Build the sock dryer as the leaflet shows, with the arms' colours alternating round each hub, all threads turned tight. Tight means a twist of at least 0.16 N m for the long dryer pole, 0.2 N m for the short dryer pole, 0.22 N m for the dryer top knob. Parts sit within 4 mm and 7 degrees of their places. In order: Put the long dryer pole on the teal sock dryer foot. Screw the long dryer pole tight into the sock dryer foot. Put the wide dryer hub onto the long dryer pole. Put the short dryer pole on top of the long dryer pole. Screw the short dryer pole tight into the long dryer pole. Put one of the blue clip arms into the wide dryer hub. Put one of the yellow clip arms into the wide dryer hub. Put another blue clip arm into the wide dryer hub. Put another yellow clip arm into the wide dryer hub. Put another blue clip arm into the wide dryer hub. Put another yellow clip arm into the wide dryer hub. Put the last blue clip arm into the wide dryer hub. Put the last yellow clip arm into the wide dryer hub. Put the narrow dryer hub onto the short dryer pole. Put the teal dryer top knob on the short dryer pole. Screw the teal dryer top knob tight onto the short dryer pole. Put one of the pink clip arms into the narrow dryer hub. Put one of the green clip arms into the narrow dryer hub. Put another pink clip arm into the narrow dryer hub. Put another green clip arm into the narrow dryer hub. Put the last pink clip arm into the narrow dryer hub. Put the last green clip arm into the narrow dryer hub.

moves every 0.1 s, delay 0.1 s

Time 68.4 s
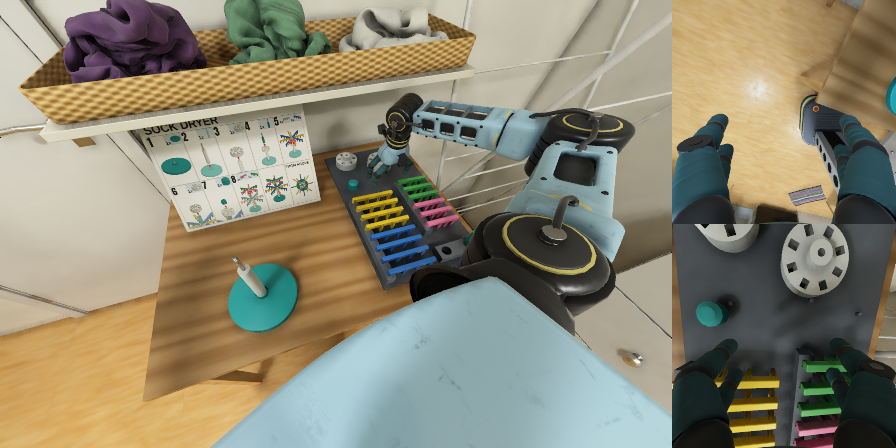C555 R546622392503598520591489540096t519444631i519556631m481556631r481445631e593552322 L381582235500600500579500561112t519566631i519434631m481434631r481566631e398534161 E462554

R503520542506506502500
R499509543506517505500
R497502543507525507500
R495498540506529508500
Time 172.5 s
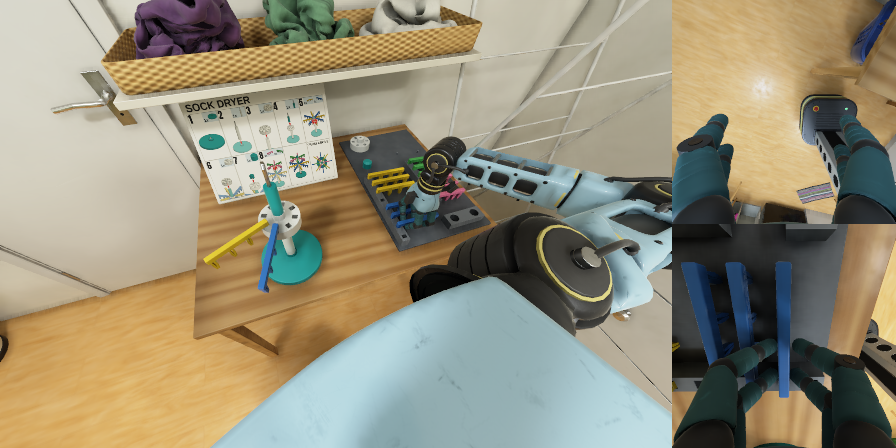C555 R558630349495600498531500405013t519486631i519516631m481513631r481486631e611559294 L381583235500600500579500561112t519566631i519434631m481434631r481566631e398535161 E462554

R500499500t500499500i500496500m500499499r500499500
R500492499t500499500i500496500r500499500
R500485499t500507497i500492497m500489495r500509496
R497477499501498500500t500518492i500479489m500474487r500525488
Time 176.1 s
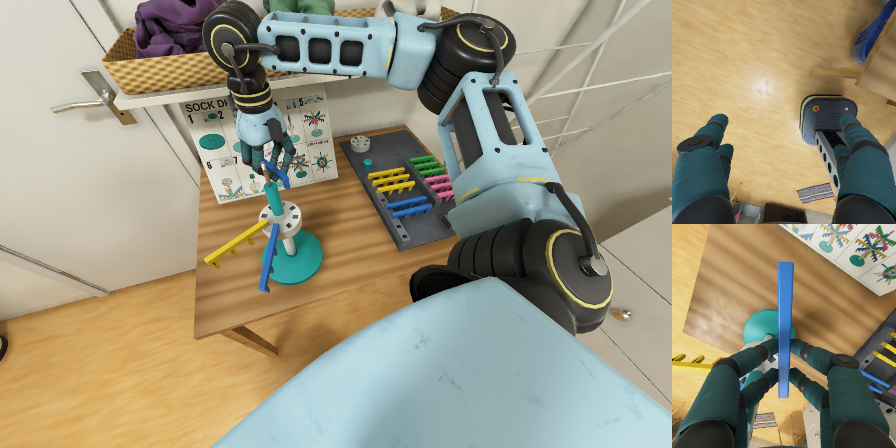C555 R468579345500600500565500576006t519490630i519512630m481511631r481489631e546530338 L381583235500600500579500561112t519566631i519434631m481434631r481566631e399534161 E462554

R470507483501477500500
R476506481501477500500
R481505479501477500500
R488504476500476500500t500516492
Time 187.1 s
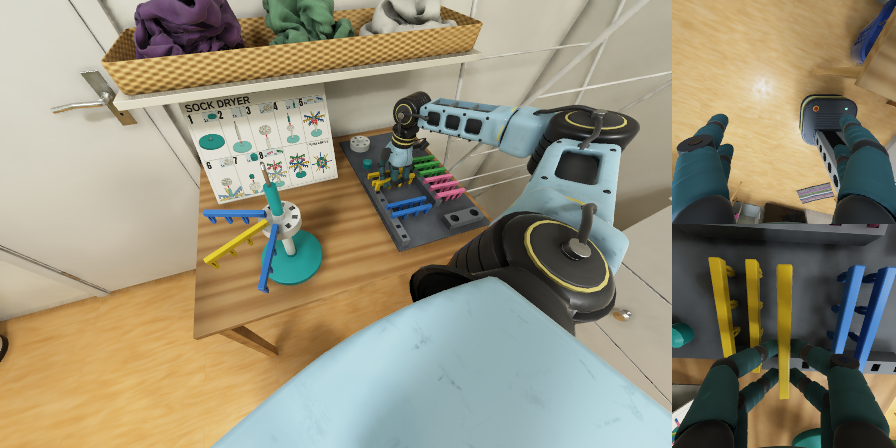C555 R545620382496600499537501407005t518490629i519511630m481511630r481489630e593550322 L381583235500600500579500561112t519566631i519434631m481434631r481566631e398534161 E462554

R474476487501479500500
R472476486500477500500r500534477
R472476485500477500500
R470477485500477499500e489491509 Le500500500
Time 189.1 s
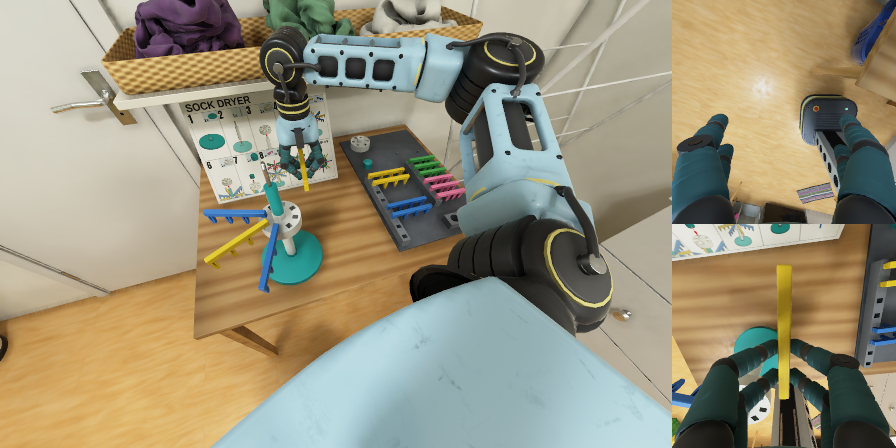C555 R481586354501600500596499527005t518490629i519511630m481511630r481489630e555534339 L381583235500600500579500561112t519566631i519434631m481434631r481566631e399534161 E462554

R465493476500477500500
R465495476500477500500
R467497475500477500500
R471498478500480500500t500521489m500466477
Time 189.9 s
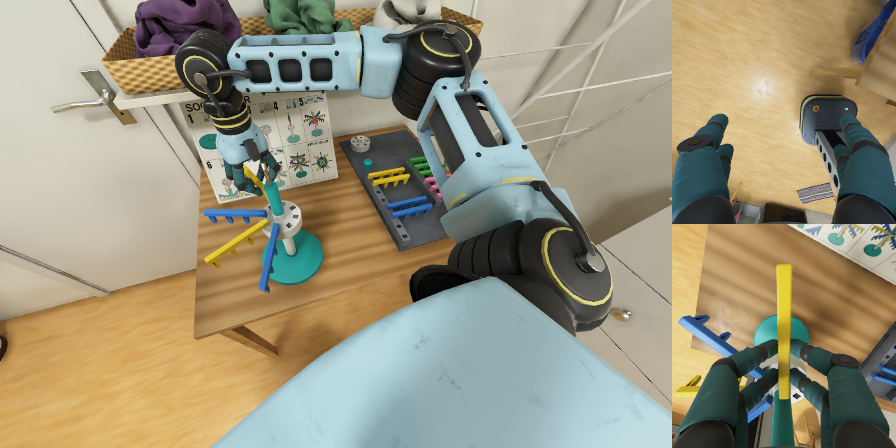C555 R461585340503600500575498566005t518490629i519511630m481511630r481489630e537531338 L381583235500600500579500561112t519566631i519434631m481434631r481566631e399534161 E462554

R500503499
hold
hold
hold
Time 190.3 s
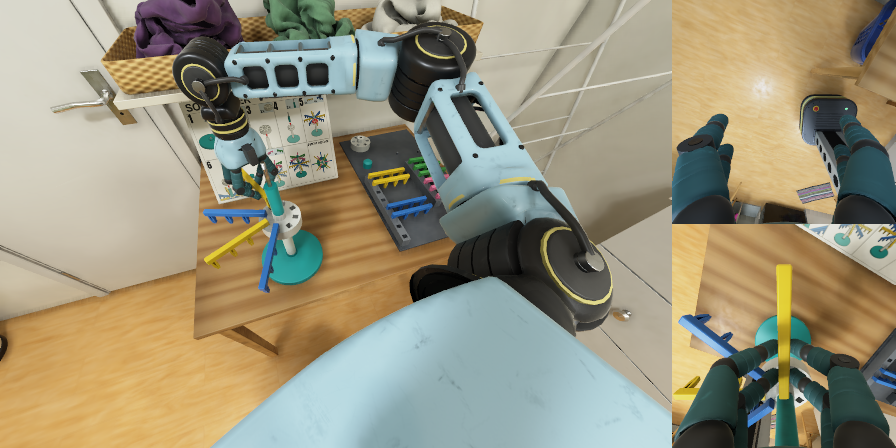C555 R460586340502600500574498567005t518490629i519511630m481511630r481489630e535532338 L381583235500600500579500561112t519566631i519434631m481434631r481566631e399534161 E462554

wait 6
R502500500
hold
hold
hold
hold
R502500501499499500500
R502501502499498500500
R502502501
R501502500
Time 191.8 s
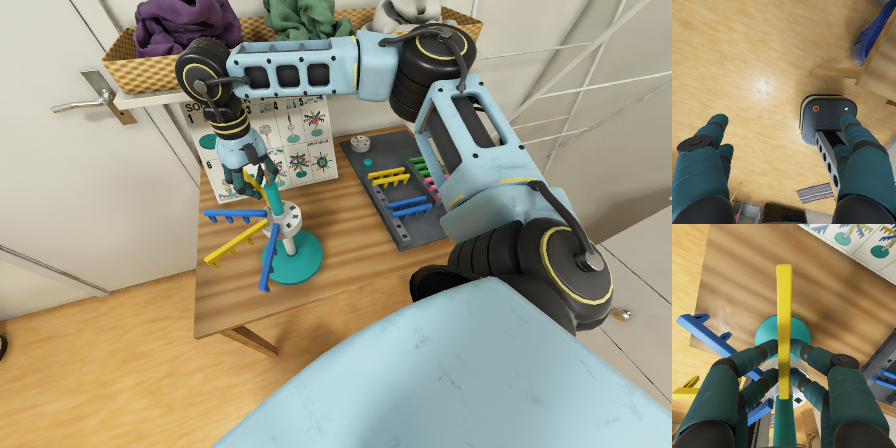C555 R460587340503600500573498568005t518490629i519511630m481511630r481489630e536532338 L381583235500600500579500561112t519566631i519434631m481434631r481566631e399534161 E462554

R501503500i499467477m499466478r499534476
R501503500
hold
R502502499
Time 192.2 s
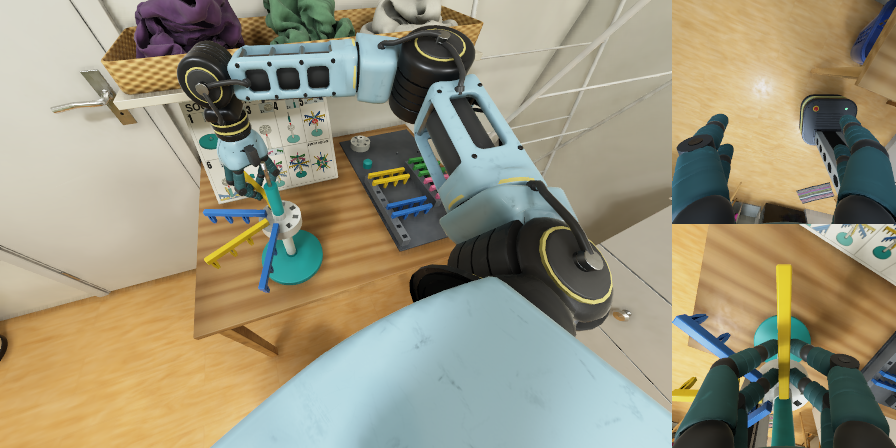C555 R460588340503600499573498569005t518490629i519511630m481511630r481489630e536533338 L381583235500600500579500561112t519566631i519434631m481434631r481566631e399534161 E462554

R502502499
R502503499
R501504500
R502504500
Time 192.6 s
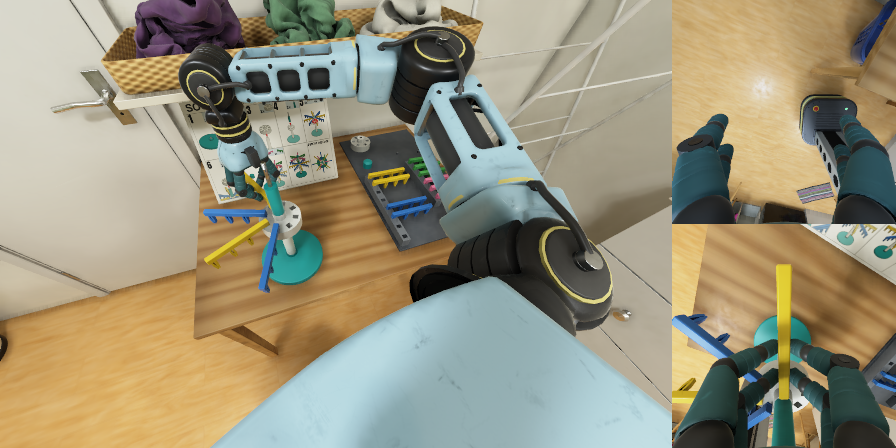C555 R460588340503600499573499568005t518490629i519511630m481511630r481489630e536533338 L381583235500600500579500561112t519566631i519434631m481434631r481566631e399534161 E462554

R502499500
hold
hold
Ri499467476m499466477r499535475
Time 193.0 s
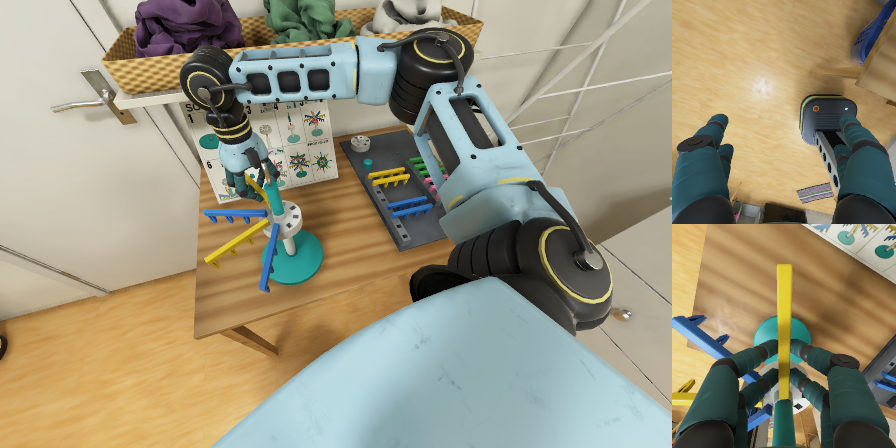C555 R460589340503600499573499568005t518490629i519511630m481511630r481489630e536533338 L381583235500600500579500561112t519566631i519434631m481434631r481566631e399534161 E462554

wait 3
R502500501
R502501502
R501502502
R500502501
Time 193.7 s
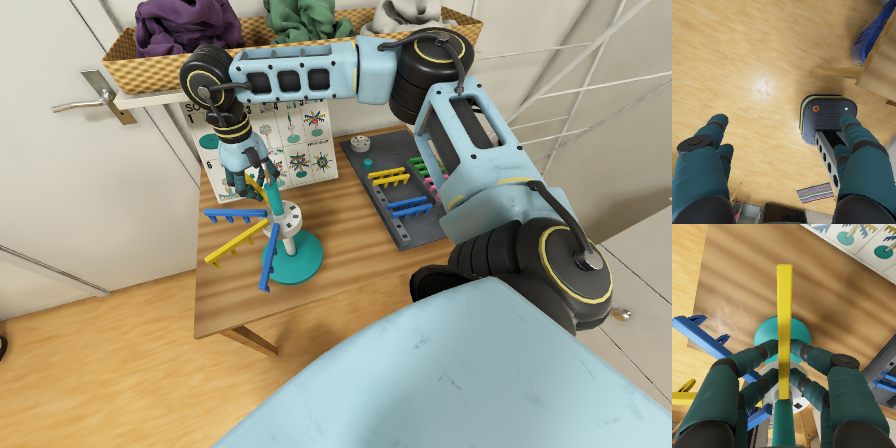C555 R460589341502600499573499568005t518490629i519511630m481511630r481489630e536533338 L381583235500600500579500561112t519566631i519434631m481434631r481566631e399534161 E462554

R500502500
R500502499
R501502498
R502501498
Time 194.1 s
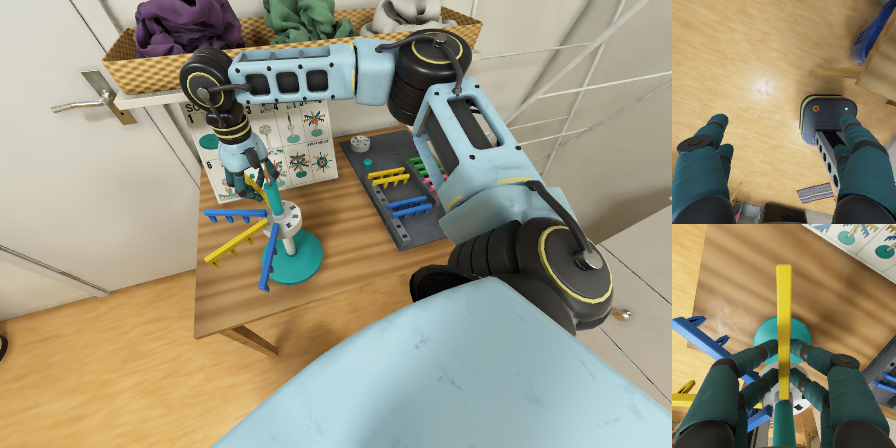C555 R460589341503600499573499568005t518490629i519511630m481511630r481489630e535533338 L381583235500600500579500561112t519566631i519434631m481434631r481566631e399534161 E462554

R503500498
hold
R504500499t501521490i499467476m499465477r499535475
R504501499
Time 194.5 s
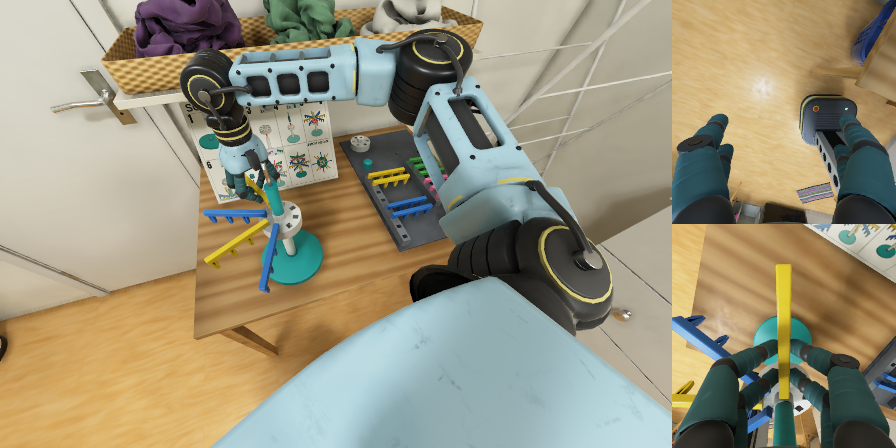C555 R460590340503600500573498568005t518490629i519511630m481511630r481489630e536533338 L381583235500600500579500561112t519566631i519434631m481434631r481566631e399534161 E462554

R504501500
R504502501t500520490i499467477m499466478r499535476
R504501501
R503501501i499468477m499467479r499534476
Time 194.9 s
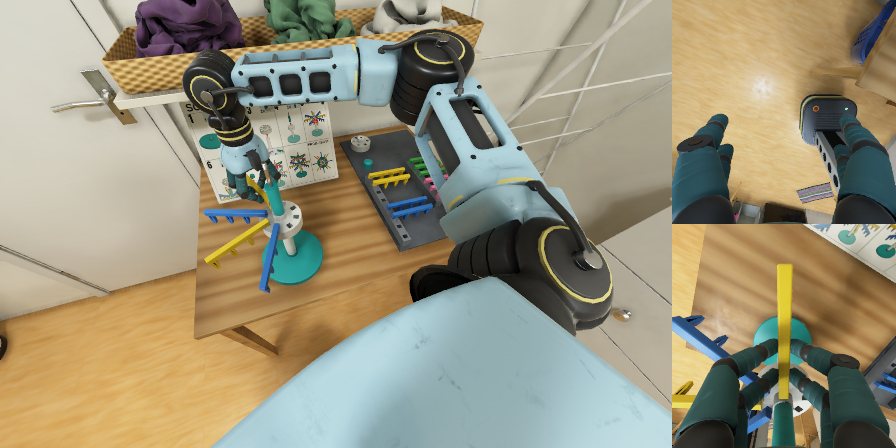C555 R461590340502600500573499568005t519490630i519511630m481510630r481489630e536534338 L381583235500600500579500561112t519566631i519434631m481434631r481566631e399534161 E462554

Rt500519490i499468478m499468479r499534476
R501501500t500519491i499468479m499468480r499534477
hold
Ri499468479m499468480r499533477
Ri499469479m499468481r499533478
Ri499469479m499469481r499533478
Rt500518491i499469479m499469481r499533478
hold
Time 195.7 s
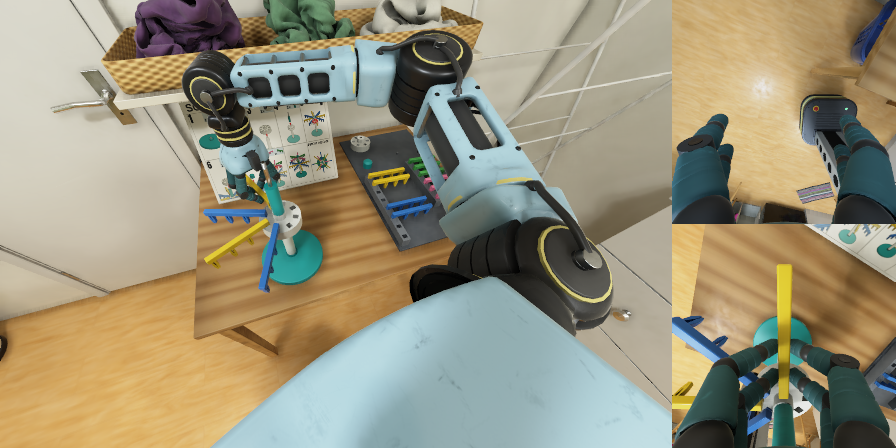C555 R460590340503600499573499568005t519489630i519511630m481510631r481489630e536534338 L381583235500600500579500561112t519566631i519434631m481434631r481566631e399534161 E462554

R501500499i499470480m499469481r499532478
hold
R501501499
R501502499
R501504499
R501505499
R502506500
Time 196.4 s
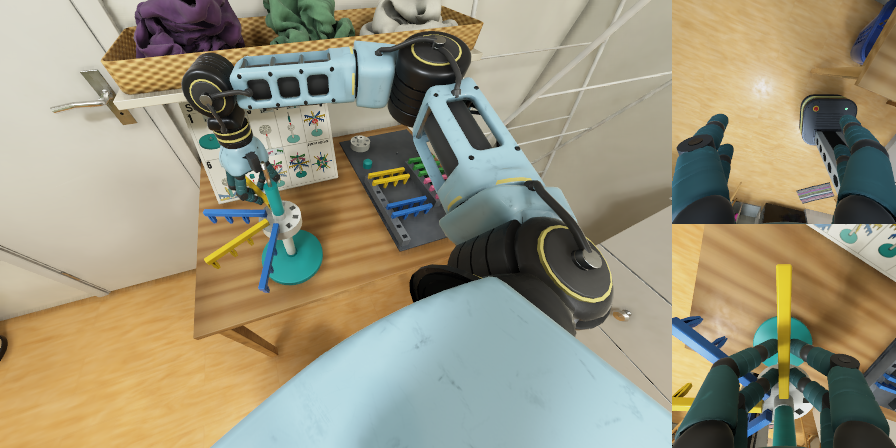C555 R460591340503600499573498568005t519489630i519511630m481511631r481489630e535534338 L381583235500600500579500561112t519566631i519434631m481434631r481566631e399534161 E462554

R502505500
hold
R501502499
hold
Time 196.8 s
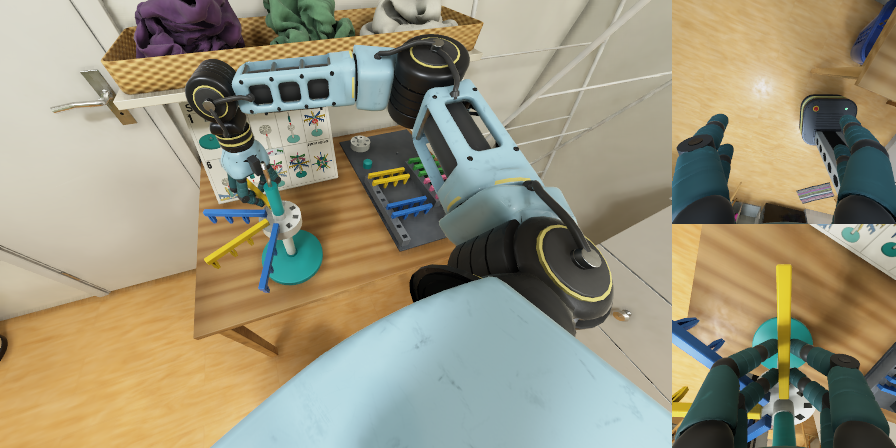C555 R460593340503600500573498568005t519489630i519511630m481511631r481489630e535535339 L381583235500600500579500561112t519566631i519434631m481434631r481566631e399534161 E462554

hold
R502501499t500517492i499471481m499470482r499531480
Rt500509496i500485492m500485493r500516492
R502500499t500499500i500501500m500501500r500499500
Rt500497500i500502500m500502500r500498500
Rt500496500i500504500m500504500r500496500
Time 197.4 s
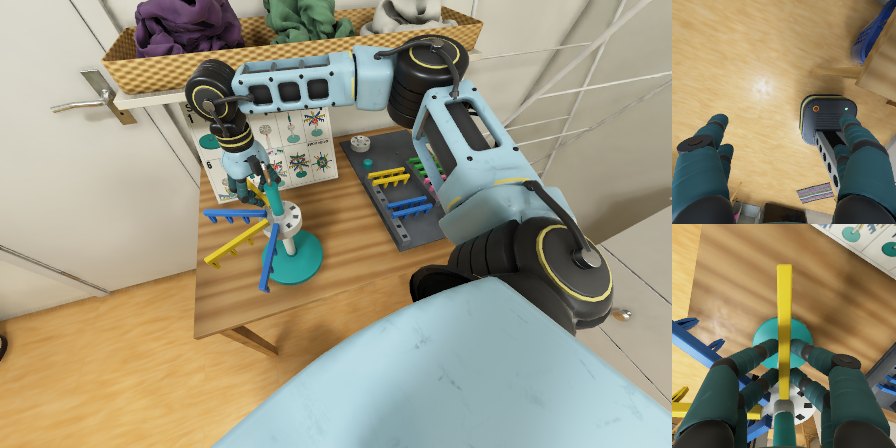C555 R460593340503600499573498569009t519488630i519513630m481512631r481488630e535535339 L381583235500600500579500561112t519566631i519434631m481434631r481566631e399534161 E462554

Rt500491500i500508500m500509500r500492500
R501497500t500492501i500509501m500510500r500491501
R501489500i500506501m500506500r500494501
R502481500500501500500
